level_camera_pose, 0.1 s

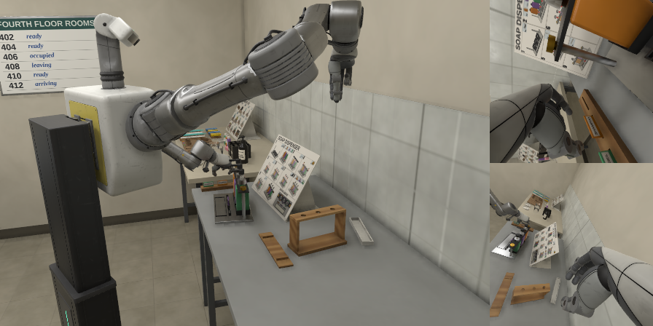R 257 152 1116, -1 100 0, 23 0 97, 32, tips 15 26 134, 26 74 135, 7 75 136, -11 44 71. L -130 622 1841, -13 79 60, -96 5 -27, 36, tips 13 -15 134, 16 -86 135, 7 -48 80, -11 -43 71. Base. Camera 1550, -1 30 96, 100 3 0
R564538529499600500523500597032t500500500i500500500m500500500r500500500 L468656710487579560404505473036t500500500i500500500m500500500r500500500 B500500500

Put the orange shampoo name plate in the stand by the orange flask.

Rr500501499 L468658710488579560404505473036m500500499
